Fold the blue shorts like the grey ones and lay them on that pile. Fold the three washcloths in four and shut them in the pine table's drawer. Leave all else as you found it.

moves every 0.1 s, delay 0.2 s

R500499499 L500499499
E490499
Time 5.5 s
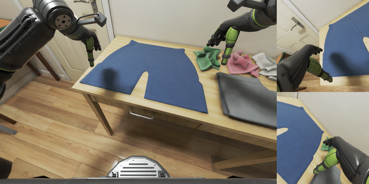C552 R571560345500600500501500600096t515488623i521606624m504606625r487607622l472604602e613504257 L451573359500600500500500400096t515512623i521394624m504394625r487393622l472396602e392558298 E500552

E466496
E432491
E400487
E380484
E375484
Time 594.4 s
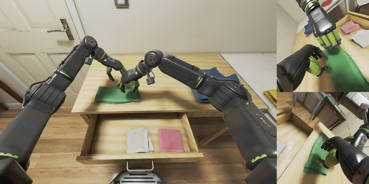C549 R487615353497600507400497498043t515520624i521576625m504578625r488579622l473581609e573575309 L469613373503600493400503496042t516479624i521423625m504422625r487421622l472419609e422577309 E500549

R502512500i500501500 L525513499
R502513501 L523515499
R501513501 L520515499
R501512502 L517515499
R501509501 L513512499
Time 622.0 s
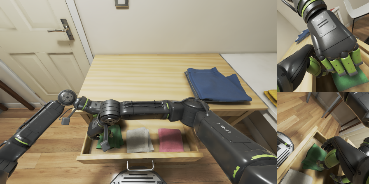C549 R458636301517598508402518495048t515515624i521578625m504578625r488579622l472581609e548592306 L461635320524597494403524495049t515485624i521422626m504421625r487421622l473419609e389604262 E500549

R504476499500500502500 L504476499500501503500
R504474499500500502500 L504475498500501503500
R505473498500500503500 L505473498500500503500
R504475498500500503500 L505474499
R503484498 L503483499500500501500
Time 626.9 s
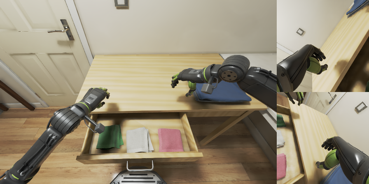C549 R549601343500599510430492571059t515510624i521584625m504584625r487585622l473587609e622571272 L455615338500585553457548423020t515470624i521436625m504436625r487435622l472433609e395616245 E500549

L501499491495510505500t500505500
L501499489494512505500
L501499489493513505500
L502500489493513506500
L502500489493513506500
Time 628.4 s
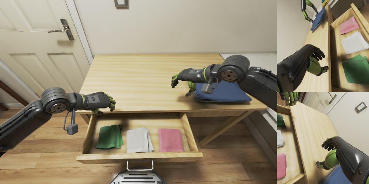C549 R549601343500599510430492571059t515510624i521584625m504584625r487585622l473587609e622571272 L460618323501597522408510461032t515476624i521429625m504430625r487429622l472427609e379594262 E500549

L506510491495515503500
L505512493495514503500
L504515495495512502500
L503520497496509501500
L503525498498506501500
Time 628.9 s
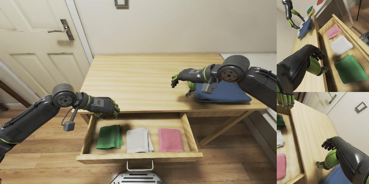C549 R549601343500599510430492571059t515510624i521584625m504584625r487585622l473587609e622571272 L463623319501599511401502487032t515476624i521429625m504430625r487429622l472427609e383595267 E500549

L502529498498504500500
L501529498499504500500
L501524498499503500500
L501517499499502500500
L500509499
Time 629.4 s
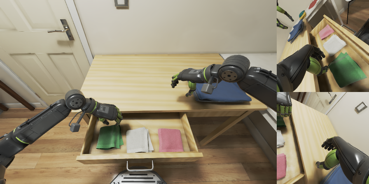C549 R549601343500599510430492571059t515510624i521584625m504584625r487585622l473587609e622571272 L464638317500600506400500499032t515476624i521429625m504430625r487429622l472427609e386600267 E500549

hold
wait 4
L499499500
hold
hold
hold
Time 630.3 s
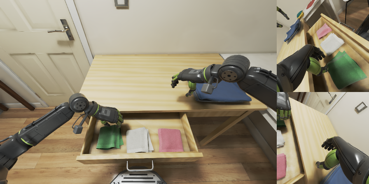C549 R549601343500599510430492571059t515510624i521584625m504584625r487585622l473587609e622571272 L464642317500600505400500501032t515476624i521429625m504430625r487429622l472427609e387601266 E500549

L500502499
L500506499
L500510498
L500512499
L500513499
L500513499
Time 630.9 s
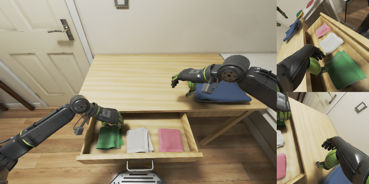C549 R549601343500599510430492571059t515510624i521584625m504584625r487585622l473587609e622571272 L464646317500600505400500501032t515476624i521429625m504430625r487429622l472427609e388602266 E500549

L501513499501500501500
L501513499
L500511499
L500510499
L500508499
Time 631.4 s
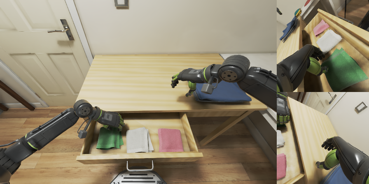C549 R549601343500599510430492571059t515510624i521584625m504584625r487585622l473587609e622571272 L465653317499600506400499501032t515476624i521429625m504430625r487429622l472427609e389604265 E500549

L500505499
L500502499
hold
hold
hold
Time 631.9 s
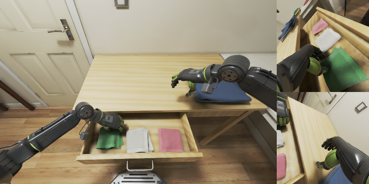C549 R549601343500599510430492571059t515510624i521584625m504584625r487585622l473587609e622571272 L465657317500600506400499501032t515476624i521429625m504430625r487429622l472427609e390606264 E500549

Lt500495500i500504500m500504500r500506500l500505500
hold
Lt500495500m500504500r500506499l500505500
Lt500496500i500504500m500504500r500506499l500506500
Lt500496500m500504500r500506500l500506500
Lt500496500i500504500m500504500l500506500
Lt500496500i500504500m500504500r500505500l500506500
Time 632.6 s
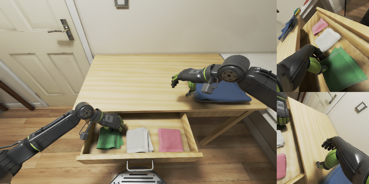C549 R549601343500599510430492571059t515510624i521584625m504584625r487585622l473587609e622571272 L465657317500600506400499501022t515471624i521434625m504435625r487437621l472434610e390606264 E500549

Lt500496500i500504500m500504500r500505500l500506500
Lt500496500i500504500m500505500r500505500l500506500
Lt500495500i500504500m500505500r500505500l500506500
Lt500495500i500504500m500505500r500506500l500506500
Lt500495500i500504500m500505500r500506500l500506500
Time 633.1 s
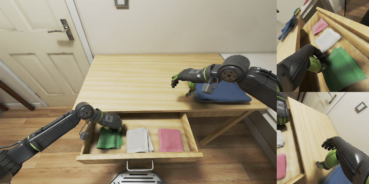C549 R549601343500599510430492571059t515510624i521584625m504584625r487585622l473587609e622571272 L465657317500600506400499501010t515465625i521440625m504441625r487445622l472444610e390606264 E500549

Lt500494500i500505500m500506500r500505500
Lt500492499i500506500m500507499
Li500507499m501508499
Lt500496498i500508498
Lt500493498m501504498
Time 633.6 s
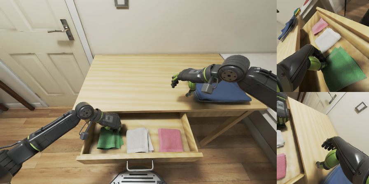C549 R549601343500599510430492571059t515510624i521584625m504584625r487585622l473587609e622571272 L465657317500600506400499501003t515463626i521444626m503446627r487453622l472451610e390606264 E500549

Lt501479493i499510496m500507496
Lt503465485i498516493m501510494
Lt505457478i498521490m501513493
Li498521490
hold
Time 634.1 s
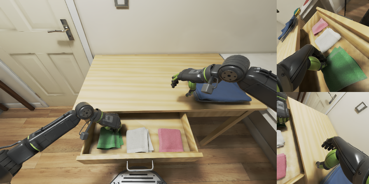C549 R549601343500599510430492571059t515510624i521584625m504584625r487585622l473587609e622571272 L465657317500600506400499501000t515463626i521447626m504448627r487453622l472451610e390606264 E500549

Li499522490
hold
Lt506459479
hold
Lt505458479m504513493
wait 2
L498497499500500496500i498523489
L497494500500500493500
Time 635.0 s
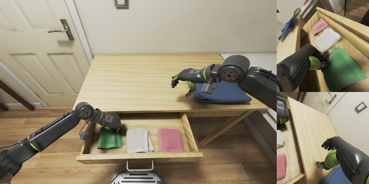C549 R549601343500599510430492571059t515510624i521584625m504584625r487585622l473587609e622571272 L465657317500600506400499501000t515461626i521447626m501449627r487453622l472451610e390606264 E500549

L495491500500500490500
L494490500500500487500t505458478
L494490500500500486500
L494491500500501486500
L493492500500501486500
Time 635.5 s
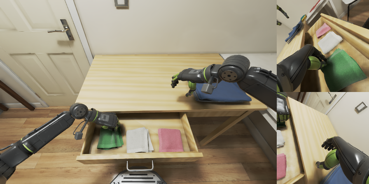C549 R549601343500599510430492571059t515510624i521584625m504584625r487585622l473587609e622571272 L464654317514599505401514501000t515461626i521446626m501449627r487453622l472451610e387604260 E500549

L494493499500500486500
L494493499500500487500
L493494499500500487500
L494495499500500487500
L495497499500500488500
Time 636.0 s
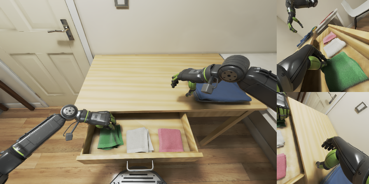C549 R549601343500599510430492571059t515510624i521584625m504584625r487585622l473587609e622571272 L461649317539592505408539502000t515461626i522446626m501448627r487453622l472451610e385605254 E500549

L495498499500501491500
L497498499500501494500
L499498500
hold
hold
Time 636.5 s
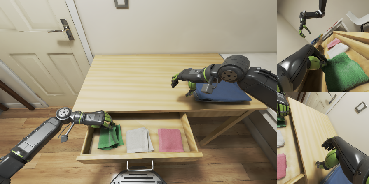C549 R549601343500599510430492571059t515510624i521584625m504584625r487585622l473587609e622571272 L459648317556583505417556503000t516460626i522446627m501449627r487453622l472451610e388608251 E500549

hold
hold
L498496498
L497494498
L495491498
L495489498
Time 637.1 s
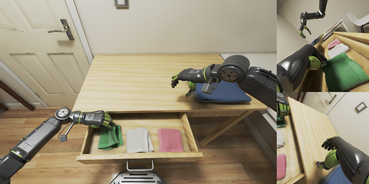C549 R549601343500599510430492571059t515510624i521584625m504584625r487585622l473587609e622571272 L459647317556583505417556503000t516460626i522446627m501449627r487453622l472451610e387608251 E500549

L494489498499500500500
L492490499
L492489499
L492490498
L492491498
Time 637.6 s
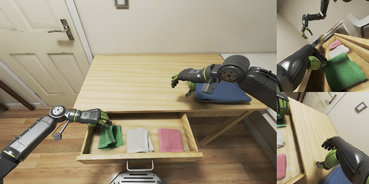C549 R549601343500599510430492571059t515510624i521584625m504584625r487585622l473587609e622571272 L455642317556583504417556502000t516460626i522446627m501449627r487453622l472451610e385605250 E500549

L493492499
L494494499
L495496499
L498497499
hold
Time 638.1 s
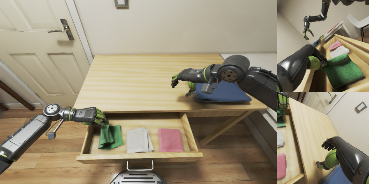C549 R549601343500599510430492571059t515510624i521584625m504584625r487585622l473587609e622571272 L452638317556583504417556502000t516460626i522446627m501449627r487453622l472451610e382603249 E500549

hold
hold
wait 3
R499499498500499500500t500502500i500498500m500499500r500499500l500499500
R494500494500497500500t500512500i500488500m500488500r500488500l500488500
R488501489500495501500t500509499i500495500m500498499r500493500l500494500
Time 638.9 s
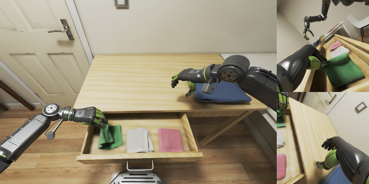C549 R549601343500599510430492571059t515510624i521583625m504584625r487585622l473586609e622571272 L451638317556583504417556502000t516460626i522446627m501449627r487453622l472451610e382602249 E500549

R480503483500492502500t500503500i500497500m500497500r500497500
R475504479501490503500t500503500i500496500m500495500r500496500l500497500
R474505478501490503500i500496500m500496500e498503502
R474506478500490503500i500496500m500495500
R473506479500489503500t501511498i500495499m500497499
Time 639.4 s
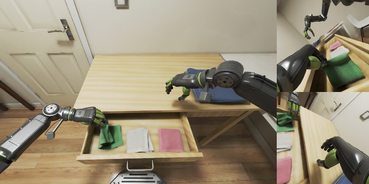C549 R539603335495599511421490561041t515519624i521574625m504575625r487575622l473577609e621572272 L451637317556583504417556502000t516460626i522446627m501449627r487453622l472451610e382602249 E500549

R473507480500489503500t500501500i500501500m501500500
R474508481500489503500t500508499i500496500m500498500
R474509482500489503500t499496501i500502501m500500501
R473510482501490504500
R473510482502491504500i500502500
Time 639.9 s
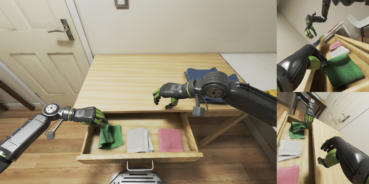C549 R524608325488599509411485544030t515527624i521570625m504572625r487573622l473575609e618576276 L451637317556583504417556502000t516460626i522446627m501449627r487453622l472451610e382602249 E500549

R473511482502491504500
R473512482502491504500 L500499499
R473513483501491504500
R473514484501491504500
R473515485502491504500
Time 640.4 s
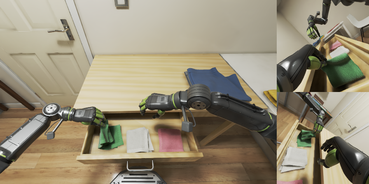C549 R509614315480597509406478527035t514522624i521572625m504572626r487573622l473575609e612584279 L451637316556583504417556502000t516460626i522446627m501449627r487453622l472451610e382602249 E500549

R474516486502491504500
R474517488502491504500
R475518491502491504500
R476519492501493504500
R477520493501496504500
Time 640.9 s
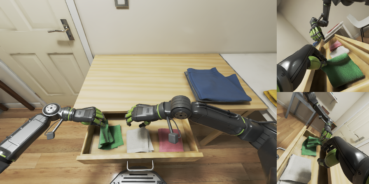C549 R494623308471596508405471510035t514522624i521572625m504572626r487573622l473575609e603594283 L451637316556583504417556502000t516460626i522446627m501449627r487453622l472451610e382602249 E500549

R478522493501498503500
R479524494502498503500
R481523495502498503500
R484522496501498502500
R488517498501498502500
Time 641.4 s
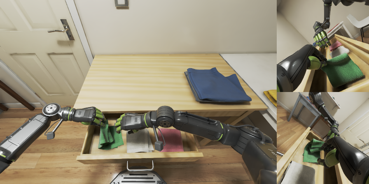C549 R481636305465593507406465502035t514522624i521572625m504572626r487573622l473575609e594603283 L451637316556583504417556502000t516460626i522446627m501449627r487453622l472451610e382602249 E500549

R491512499
R496506499
hold
hold
hold
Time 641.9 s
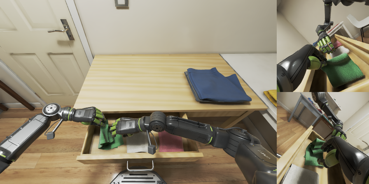C549 R476643305463593507407463499035t514522624i521572625m504572626r487573622l473575609e588608283 L452637316556583504417556502000t516460626i522446627m501449627r487453622l472451610e382602249 E500549

hold
hold
hold
R502499500
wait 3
R500500500501497501500 L500499499
R500502501503494501500
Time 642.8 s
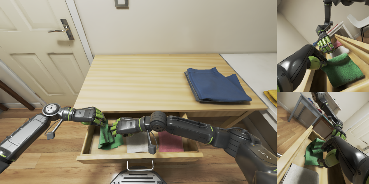C549 R476643305463593507407463500035t514522624i521572625m504572626r487573622l473575609e589608283 L452637316556583504417556502000t516460626i522446627m501449627r487453622l472451610e382602249 E500549

R499504502505492502500e500491510 L499498500
R498505503507491503500 L498498500
R498505503508490503500 L498498499
R498505503507489502500 L498499499
R498506503507489502500
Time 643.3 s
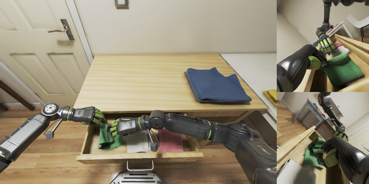C549 R475645306459591510409461484035t514522624i521572625m504572626r487573622l473575609e588604286 L451637317556583504417556502000t516460626i522446627m501449627r487453622l472451610e382602249 E500549

R498506503507489503500 L499498499
R498506502507489503500 L498498499
R499506503507490502500
R499505503507491502500 L499499499
R499504502506491502500 L499498499
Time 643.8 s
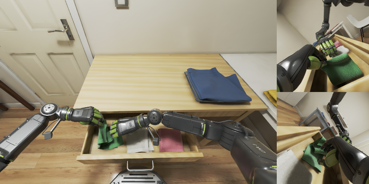C549 R473649308453587512417460461035t514522624i521572625m504572626r487573622l473575609e585605288 L449637317556583504417556502000t516460626i522446627m501449627r487453622l472451610e382601249 E500549

R499503501505493502500 L499498499
R499502501504495501500
hold
hold
hold
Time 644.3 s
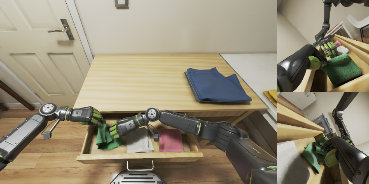C549 R472651309448585513424462447035t514522624i521572625m504572626r487573622l473575609e581607288 L449637316556583504417556502000t516460626i522446627m501449627r487453622l472451610e381601248 E500549

hold
hold
L502499499
hold
hold
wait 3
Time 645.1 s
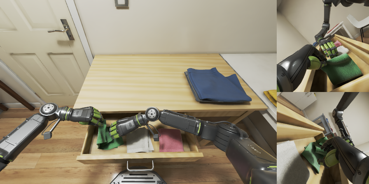C549 R472651309449585513424462447035t514522624i521572625m504572626r487573622l473575609e581607288 L449637316556583504417556502000t516460626i522446627m501449627r487453622l472451610e381601248 E500549

R498501499
R496502499
R493503499
R492504499
R491505498
R491505498
R491505498
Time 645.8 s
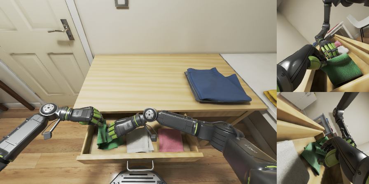C549 R469653309449585513424462447035t514522624i521572625m504572626r487573622l473575609e578608288 L449637316556583504417556502000t516460626i522446627m501449627r487453622l472451610e381601248 E500549

R492505498
R492505497
R492505497e492502502
R492504497e492501502
R493503497e493502500
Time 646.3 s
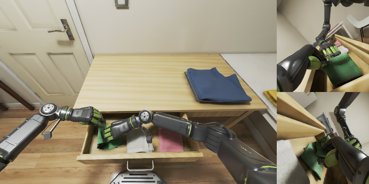C549 R464656308449585513424462447035t514522624i521572625m504572626r487573622l473575609e573610288 L449637316556583504417556502000t516460626i522446627m501449627r487453622l472451610e381601248 E500549

R495503497e494502499
R497502498e496502500
R499500499e498501500
Re499500500
hold
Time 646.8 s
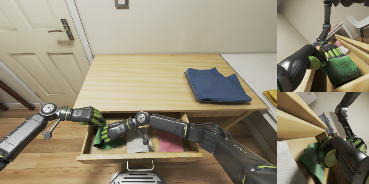C549 R460658307449585513424462447035t514522624i521572625m504572626r487573622l473575609e570611288 L449637316556583504417556502000t516460626i522446627m501449627r487453622l472451610e381601248 E500549

hold
Rt501506500i500496500m500494500r500494500l500496500
hold
Rt500505500i500496500m500494500r500494500l500496500
Rt500505500i500496500m500494500r500494500l500495500
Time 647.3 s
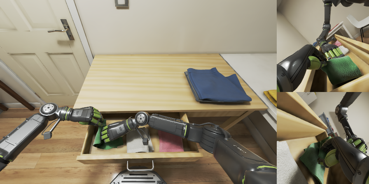C549 R460658307449585513424462447027t515526625i521569625m504568626r487568622l473572609e570611288 L449637316556583504417556502000t516460626i522446627m501449627r487453622l472451610e381601248 E500549

Rt500504500i500496500m500494500r500494500l500495500
Rt500504500i500496500m500494500r500494500l500495500
Rt500505500i500495500m500494500r500494500l500495500
Ri500495500m500494500r500494500l500495500
Rt500505500i500495500m500494500r500494500l500495500
